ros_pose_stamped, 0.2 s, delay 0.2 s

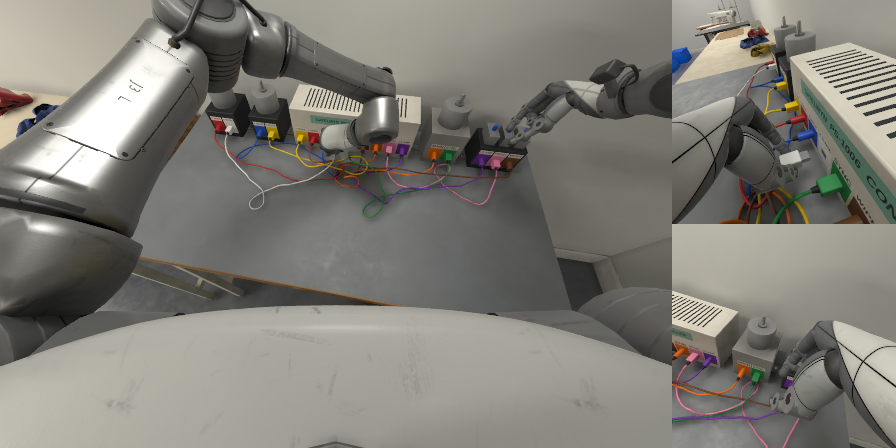R 529 -396 1046, 9 33 -94, 96 -26 0, 13, tips 15 30 134, 17 71 135, 7 47 80, -11 43 71. L 652 -5 885, 42 -5 -91, -13 -99 0, 4, tips 16 -35 134, 17 -63 136, 7 -49 68, -11 -47 60. Base. Head 0 62. Camera 120 -4 1389, 47 0 -88, 0 -100 0
right_pose: {position: {x: 0.5290, y: -0.3957, z: 1.0465}, orientation: {x: -0.783, y: -0.597, z: -0.138, w: 0.108}}
right_gripper: {position: 0.0132}
right_thumb: {thumb_x: 0.0151, thumb_y: 0.0297, thumb_z: 0.1343}
right_index: {index_x: 0.0167, index_y: 0.0712, index_z: 0.1351}
right_middle: {middle_x: 0.0068, middle_y: 0.0469, middle_z: 0.0798}
right_ring: {ring_x: -0.0107, ring_y: 0.0435, ring_z: 0.0712}
left_pose: {position: {x: 0.6522, y: -0.0050, z: 0.8850}, orientation: {x: 0.975, y: -0.066, z: 0.214, w: 0.013}}
left_gripper: {position: 0.0044}
left_thumb: {thumb_x: 0.0161, thumb_y: -0.0354, thumb_z: 0.1339}
left_index: {index_x: 0.0174, index_y: -0.0635, index_z: 0.1355}
left_middle: {middle_x: 0.0072, middle_y: -0.0485, middle_z: 0.0675}
left_ring: {ring_x: -0.0113, ring_y: -0.0470, ring_z: 0.0601}
base: {forward: 0.0000, left: 0.0000, turn_left: 0.000}
head: {pan: -0.001, tilt: 1.081}

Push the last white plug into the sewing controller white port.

right_pose: {position: {x: 0.5292, y: -0.3949, z: 1.0467}, orientation: {x: -0.783, y: -0.597, z: -0.138, w: 0.108}}
right_gripper: {position: 0.0131}
right_thumb: {thumb_x: 0.0152, thumb_y: 0.0290, thumb_z: 0.1336}
right_index: {index_x: 0.0168, index_y: 0.0709, index_z: 0.1358}
right_middle: {middle_x: 0.0068, middle_y: 0.0469, middle_z: 0.0794}
right_ring: {ring_x: -0.0107, ring_y: 0.0430, ring_z: 0.0714}
left_pose: {position: {x: 0.6632, y: -0.0005, z: 0.8688}, orientation: {x: 0.974, y: -0.067, z: 0.217, w: 0.016}}
left_gripper: {position: 0.0000}
left_thumb: {thumb_x: 0.0191, thumb_y: -0.0514, thumb_z: 0.1289}
left_index: {index_x: 0.0200, index_y: -0.0484, index_z: 0.1295}
left_middle: {middle_x: 0.0072, middle_y: -0.0486, middle_z: 0.0674}
left_ring: {ring_x: -0.0116, ring_y: -0.0465, ring_z: 0.0600}
